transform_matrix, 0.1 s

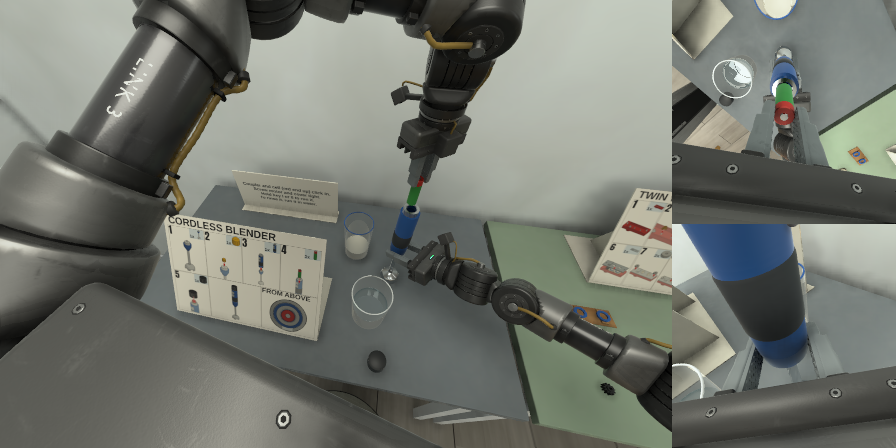R 548 20 151, 37 86 -34, 92 -40 0, 43. L 548 19 402, 0 0 -100, 74 -67 0, 20. Base. Head 22 50. Camera 121 27 727, 60 24 -77, 37 -93 0
right matrix: 0.136 0.918 0.373 0.548 0.309 -0.397 0.864 0.020 0.941 -0.002 -0.337 0.151; gripper: 0.043
left matrix: 0.668 0.744 0.000 0.548 0.744 -0.668 -0.002 0.019 -0.001 0.002 -1.000 0.402; gripper: 0.020
base: 0.000 0.000 0.000
head: 0.383 0.874

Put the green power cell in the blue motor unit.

right matrix: 0.137 0.918 0.373 0.549 0.311 -0.398 0.863 0.020 0.940 -0.002 -0.340 0.151; gripper: 0.034
left matrix: 0.662 0.749 0.000 0.548 0.749 -0.662 -0.002 0.017 -0.001 0.002 -1.000 0.395; gripper: 0.000
head: 0.382 0.874
